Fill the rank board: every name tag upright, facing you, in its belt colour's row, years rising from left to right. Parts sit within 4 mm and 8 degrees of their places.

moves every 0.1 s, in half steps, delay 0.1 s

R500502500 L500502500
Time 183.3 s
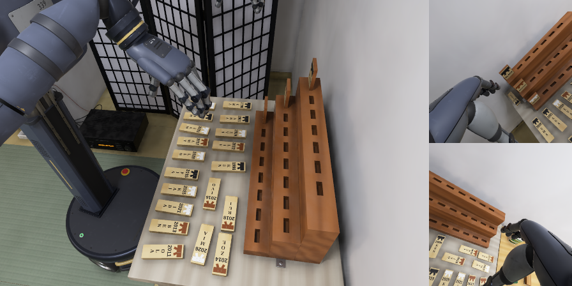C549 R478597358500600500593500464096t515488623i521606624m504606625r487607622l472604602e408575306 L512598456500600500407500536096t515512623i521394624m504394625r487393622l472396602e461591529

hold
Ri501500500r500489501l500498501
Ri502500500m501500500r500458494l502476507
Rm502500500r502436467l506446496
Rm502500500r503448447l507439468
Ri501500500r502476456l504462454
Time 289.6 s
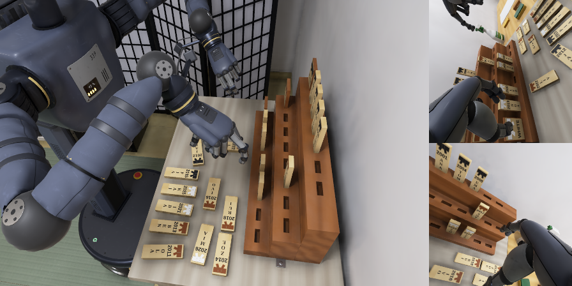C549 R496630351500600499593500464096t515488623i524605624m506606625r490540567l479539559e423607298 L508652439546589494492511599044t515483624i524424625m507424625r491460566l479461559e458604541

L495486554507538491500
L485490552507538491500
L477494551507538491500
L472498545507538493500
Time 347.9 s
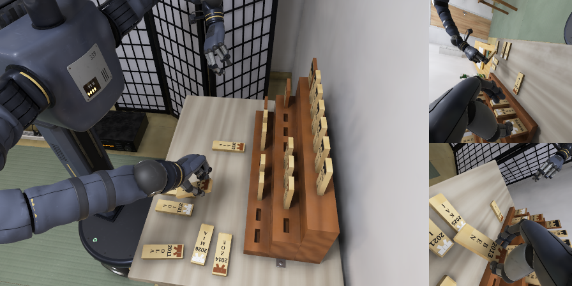C549 R488665356552585494512499599030t515524624i523569625m507569625r490541556l478541551e403589290 L502649458548584476545500589044t515483624i524424625m507424625r491460566l479461559e440615549

R554454560496500467500
R553460556496500469500e595378616
R550466549494500469500e581422604
R552468546494502469500e569460584
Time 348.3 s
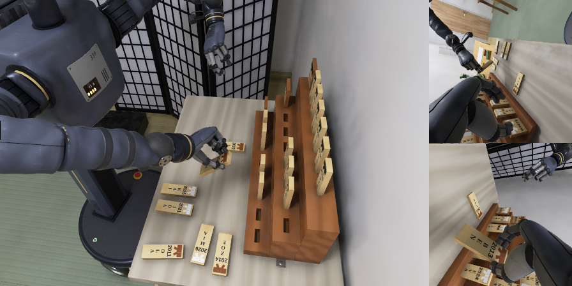C549 R501655369571570491512500599030t515524624i523569625m507569625r490543556l478542550e418566309 L502649459548584476545500589044t515483624i524424625m507424625r491460566l479461559e440615549

R558466550496502467500e569482574
R561468557495500465500e568502566
R564470561495500465500e567520556
R568474562495500465500e566538545
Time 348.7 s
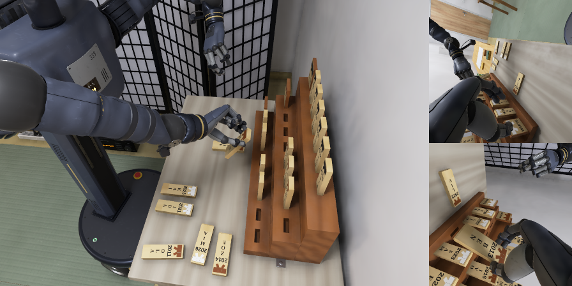C549 R516647382586550489513500599030t515524624i523569625m507569625r490543556l478542550e429564321 L502649458548584476545500589044t515483624i524424625m507424625r491460566l479461559e440615549

R571478560495500465500e568554538
R571484558495500465500e568572534
R573490556495500463500e568592532
R572504550497500463500e565614527
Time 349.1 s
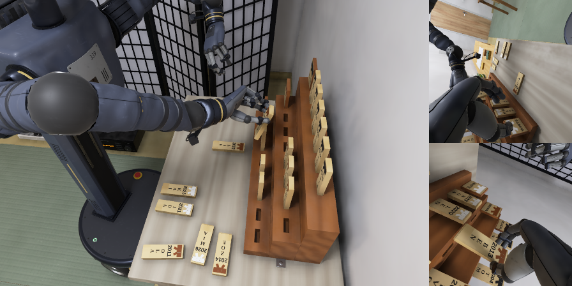C549 R533642395596525486514501599030t515524624i523569625m507569625r490543556l478542550e442578327 L502649458548584476545500589044t515483624i524424625m507424625r491460566l479461559e440615549

R567518539497500465500e555626524
R549526525496500469500e540618520
R527526508497498477500e524596513
R510520499498498486500e514564512
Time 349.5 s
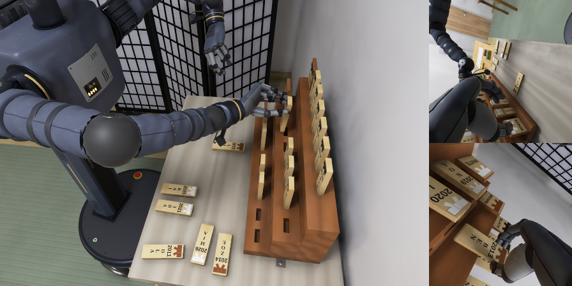C549 R545646402599502486514500599030t515524624i523569625m507569625r490543556l478542550e449600328 L502649458548584476545500589044t515483624i524424625m507424625r491460566l479461559e440615549

hold
hold
hold
R496502497
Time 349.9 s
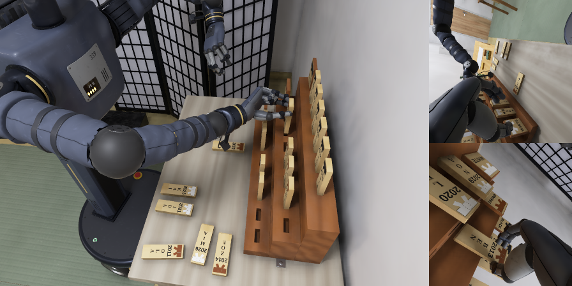C549 R545646402599501486514500599030t515524624i523569625m507569625r490543556l478542550e449603328 L502649458548584476545500589044t515483624i524424625m507424625r491460566l479461559e440615549

R496504497
R496506497500498498500e507522511
R496510499e507536509
R496512497500500498500
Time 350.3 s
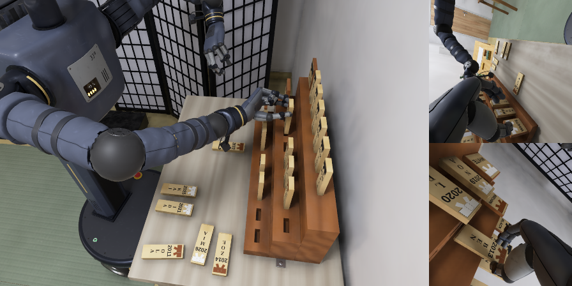C549 R545648402599500487513500599030t515524624i523569625m507569625r490543556l478542550e449607327 L502649458548584476545500589044t515483624i524424625m507424625r491460566l479461559e440616549

R496510497
R496512497e508524515
R496512499e506524513
R496512497e506526513
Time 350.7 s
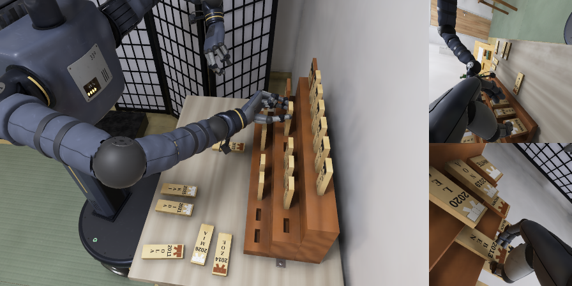C549 R545650402599500487513500599030t515524624i523569625m507569625r490543556l478542550e448610326 L502649458548584476545500589044t515483624i524424625m507424625r491460566l479461559e440615549

R496510497e506524513
R496512499e506526515
R496512499 Le506498497
R496512497
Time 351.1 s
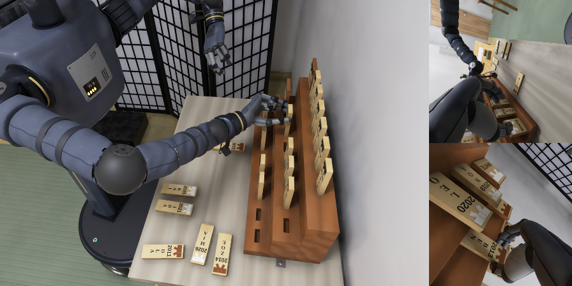C549 R545653402599500487513500599030t515524624i523569625m507569625r490543556l478542550e448614326 L502649458548584476545500589044t515483624i524424625m507424625r491460566l479461559e440615549

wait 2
R496502499
hold
Rt502526491i499486496m499487495
Rt501511498i500494499m500494499
R496500497t500499500i500501500m500501500
Rt500498500i500502500m500502500
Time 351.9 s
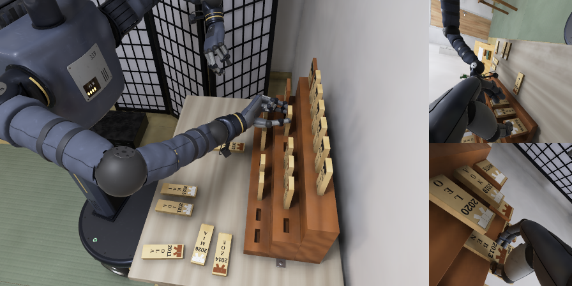C549 R545653402599500487513500599031t514523624i524569625m507570626r490543556l478542550e448615326 L502649458548584476545500589044t515483624i524424625m507424625r491460566l479461559e440616549

Rt500498500i499503500m500503500
R496500499t500497500i500504500m500504500
R494500499t500495500i500505500m500505500r500498504l500499503
R490498501501500504500t501496500m500503500
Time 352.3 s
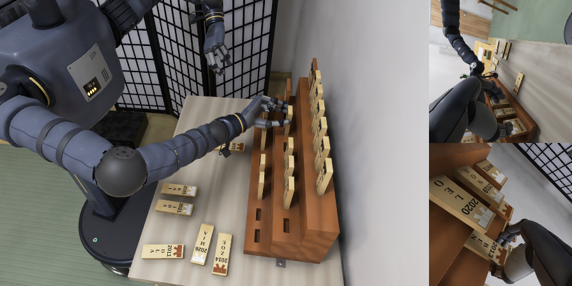C549 R545654402599500487513500599038t514520624i523574626m507574626r490543556l478542551e448615326 L502649458548584476545500589044t515483624i524424625m507424625r491460566l479461559e440616549

R484498500503500510500r500498507l501498506
R475498503503500521500l501499503
R467502504504500531500r500500504l501498503
R459506506505500537500r500500502l501499503
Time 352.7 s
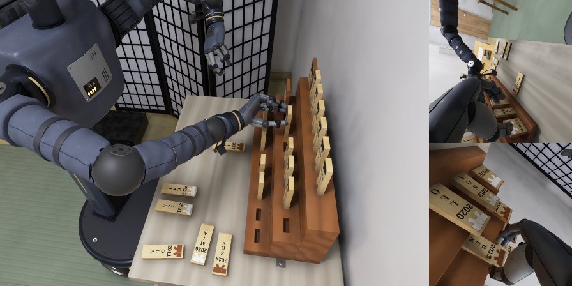C549 R541654402598512487513500599044t515517624i523577626m507576626r490541563l479540556e447608324 L502649458548584476545500589044t515483624i524424625m507424625r491460566l479461559e440616549

R455512506507500539500r500500502
R455516506507500537500r500500502l500500502
R457518506507500537500
R458520508507500539500e510438542
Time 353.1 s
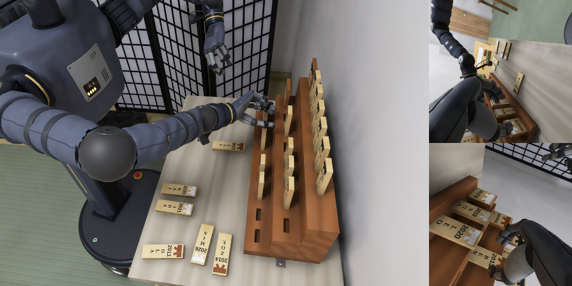C549 R532658404591540488513499599044t515517624i523577626m507576626r490541565l479539559e446596325 L502649458548584476545500589044t515483624i524424625m507424625r491460566l479461559e440616549

R461524507505500539500e510444544
R461524507505500537500e510452546
R461526505507502537500
R463528505507500539500
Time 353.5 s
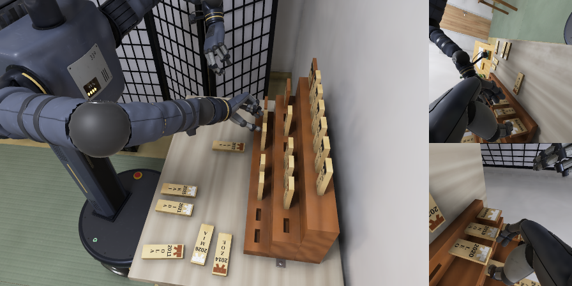C549 R523663406576565491514499599044t515517624i523577626m507576626r490541566l479539559e446584330 L502649458548584476545500589044t515483624i524424625m507424625r491460566l479461559e440616549

R465530505505500539500
R467530506505500537500
R469532506507500537500
R469534504507500537500
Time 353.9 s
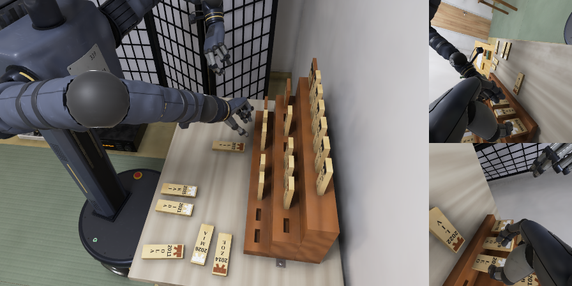C549 R515671407554584494514498599044t515517624i523577626m507576626r490541566l479539559e447578338 L502649458548584476545500589044t515483624i524424625m507424625r491460566l479461559e440616549

R471536502505500537500e520498563
R473538502505500537500e523514556
R475540503507500539500e526530546
R479540503507500537500e527542538
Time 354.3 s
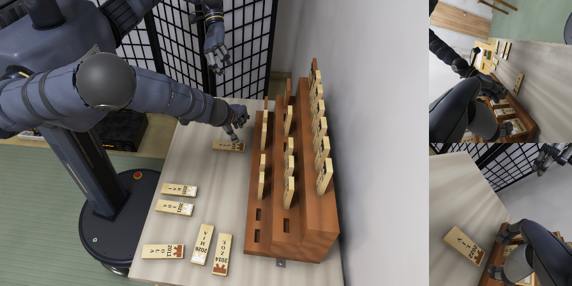C549 R509679409527596498515498599044t515517624i523577626m507576626r490541566l479539559e450579346 L502649458548584476545500589044t515483624i524424625m507424625r491460566l479461559e440616549

R486538500505500535500e526552532
R492530499504500529500e523552527
R496518497503500521500e519544525
R496510497503500510500e513530520
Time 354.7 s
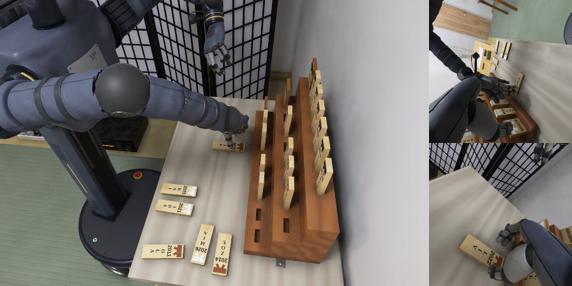C549 R506686409503600501515498599044t515517624i523577626m507576626r490541566l479539559e453587348 L502649458548584476545500589044t515483624i524424625m507424625r491460566l479461559e440616549

Re510520517
hold
hold
R498516498e510528514
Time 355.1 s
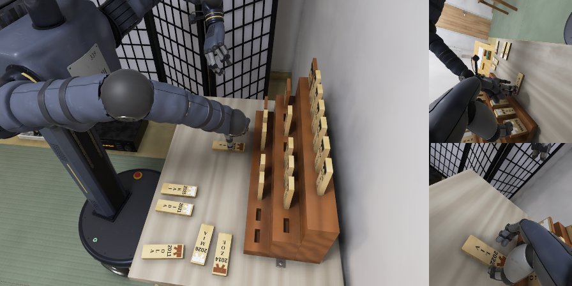C549 R506687409500600502515498599044t515517624i523577626m507576626r490541566l479539559e454588348 L502649458548584476545500589044t515483624i524424625m507424625r491460566l479461559e440616549

R498532500e513544510
R496534499500500502500e511546510
R496528497t500504500i500496500m500495500e510540514
R496520497t500512500i500488500m500489500e508532513
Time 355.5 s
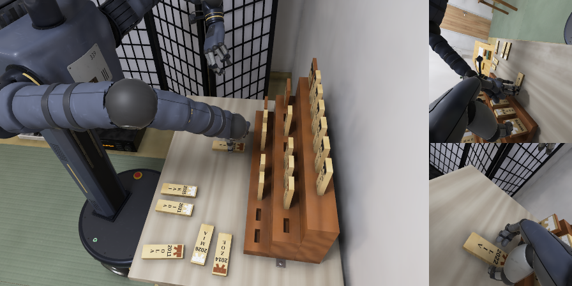C549 R506693409499600502515498599044t515517624i523577626m507576626r490541566l479539559e455595347 L502649458548584476545500589044t515483624i524424625m507424625r491460566l479461559e440616549

R494512499t500508499i500496499m500496499e507526511
Rt500501500i500498500m500497500e506520513
R496504497t501509498i500495499m499495498
Rt502520495i499488497m499488496r500500497l500501498
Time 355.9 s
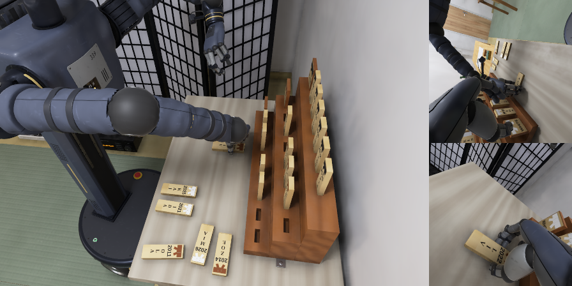C549 R506695409499600502515498599034t515522624i523571625m507571626r490541566l479539559e455596346 L502649458548584476545500589044t515483624i524424625m507424625r491460566l479461559e440616549

Rt503531490i498483496m499484494l501500497
R496502499498500498500r500500497l501501497
R494494497499500492500t503531490r500500497l501501498
R495480493498500486500l501501498e498490498
